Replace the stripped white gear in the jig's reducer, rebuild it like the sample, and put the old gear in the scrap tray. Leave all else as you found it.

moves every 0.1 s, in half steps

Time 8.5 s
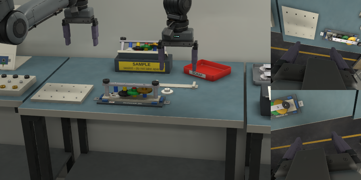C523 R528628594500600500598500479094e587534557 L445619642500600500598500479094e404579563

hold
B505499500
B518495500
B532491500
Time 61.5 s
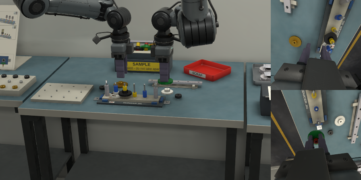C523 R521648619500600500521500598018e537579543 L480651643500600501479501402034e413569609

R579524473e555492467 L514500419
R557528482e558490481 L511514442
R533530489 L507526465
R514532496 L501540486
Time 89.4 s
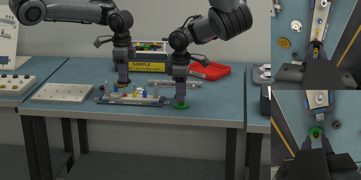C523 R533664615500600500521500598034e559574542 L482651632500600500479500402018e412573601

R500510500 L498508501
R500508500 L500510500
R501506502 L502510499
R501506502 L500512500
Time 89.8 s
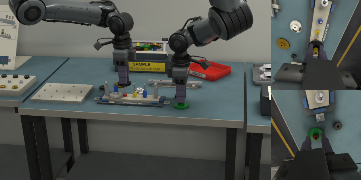C523 R533666615500600500521500598034e559574543 L482653632500600500479500402018e411573601

R500508500 L498512501
R500508500 L498512501
R500508500 L499512498
R498508501 L500510500
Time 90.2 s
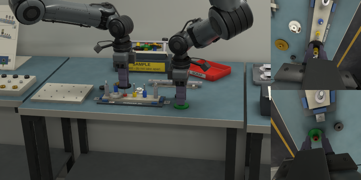C523 R533667615500600500521500598034e559574544 L482656632500600500479500402018e411573602

R500506500 L500510500
R500504500 L500512500
R500504500 L500512500
R499504498 L500510500
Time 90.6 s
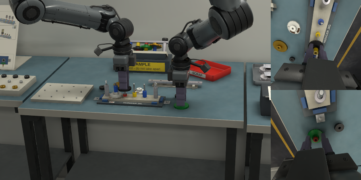C523 R533668615500600500521500598034e559574544 L482658632500600500479500402018e411572603

R499504498 L500510500
R499504498 L500510500
L500510500
R500502500 L500512500
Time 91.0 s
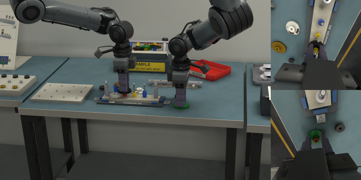C523 R533669615500600500521500598034e559574544 L482661632500600500479500402018e411572603

R501504502 L500512500
L500510500
R498502501 L500508500
L500506500
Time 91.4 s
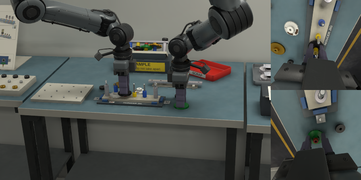C523 R533670615500600500521500598034e559574544 L482663632500600500479500402018e411572604

hold
R500500500500500500466 L500500500500500500516
hold
hold
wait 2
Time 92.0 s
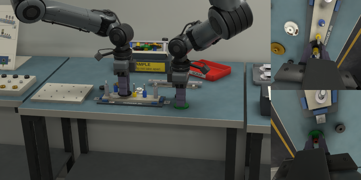C523 R533670615500600500521500598018e559574545 L482663632500600500479500402034e411572604

hold
hold
hold
R500484500 L500488500
R500466500 L500474500
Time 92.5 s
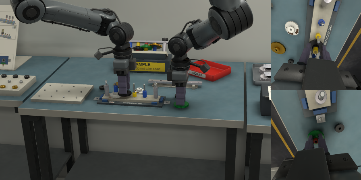C523 R533667615500600500521500598018e559574544 L482661632500600500479500402034e411572603

R497448502 L500458500
R489432505 L499448503
R469424510e441520496 L496458521
R447430521e401528507 L495478541
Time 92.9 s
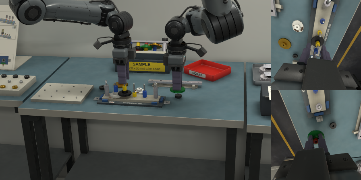C523 R528652617500600501521499598018e553576541 L482652635500600500479500402034e411573602

R422450529e386524513 L489494566
R406472534e409514520 L487506583
R400488535e451504535 L488524592
R403500536 L490538595
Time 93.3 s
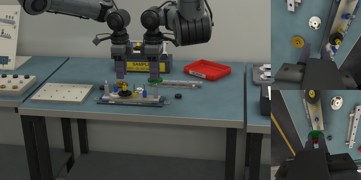C523 R508647624501600500521500598018e534580546 L479655653500600500479500402034e415567612

R409510532 L491546592
R419516528 L490548583
R443514518 L492536559
R467510511 L495522538
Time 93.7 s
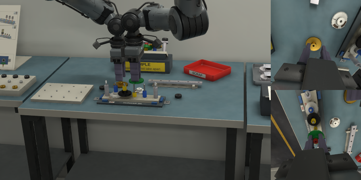C523 R493650629501600500521500598018e533578557 L477663668500600500479500402034e426558621

R486506504 L498512515
L500504504
hold
R499500498
hold
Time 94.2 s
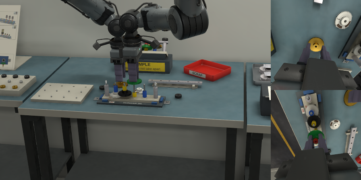C523 R491650630500600500521500598018e533578558 L477665670500600500479500402034e429556622

hold
hold
L500502500
R498502501 L500508500
R498504501 L500510500
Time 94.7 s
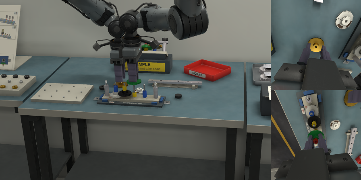C523 R491651630500600500521500598018e533578559 L477666670500600500479500402034e430556622

L500510500
R500504500 L500508500
R500508500 L502506499
R500510500
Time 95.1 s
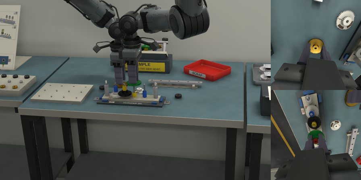C523 R491652630500600500521500598018e533578559 L477668670500600500479500402034e433555622

R501510502 L501502502
R500512500 L499504503
R500512500
R500512500 L500502500
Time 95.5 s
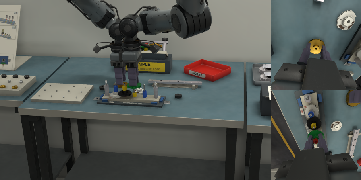C523 R491655630500600500521500598018e535578561 L477668670500600500479500402034e434554622

R500510500
R500510500 L500504500
R500510500
R500510500
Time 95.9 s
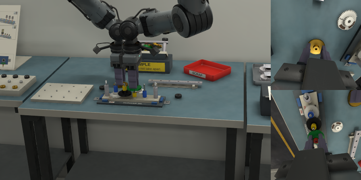C523 R491657630500600500521500598018e536577561 L477669670500600500479500402034e435554622

R500512500 L501502497
R500512500 L499504498
R500512500 L500504500
R500510500 L500502500
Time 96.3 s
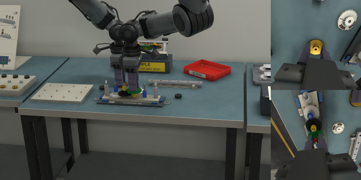C523 R491660630500600500521500598018e536577563 L477670670500600500479500402034e436554622

R502510499 L502502499
L499504498
R500502500
hold
R500500500500500500516 L500500500500500500466
